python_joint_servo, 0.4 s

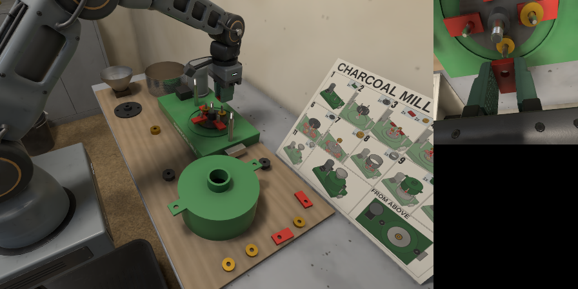R joints -13 39 80 0 61 12, 583 124 136, 0 0 -100, -2 100 0, 22. Torso joints 474. Base. Camera 243 -420 521, 37 64 -67, 87 -50 1
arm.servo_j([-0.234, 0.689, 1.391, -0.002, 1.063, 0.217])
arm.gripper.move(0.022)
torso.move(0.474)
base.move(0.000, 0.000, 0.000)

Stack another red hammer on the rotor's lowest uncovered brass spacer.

arm.servo_j([-0.234, 0.741, 1.418, -0.002, 0.984, 0.208])
arm.gripper.move(0.000)
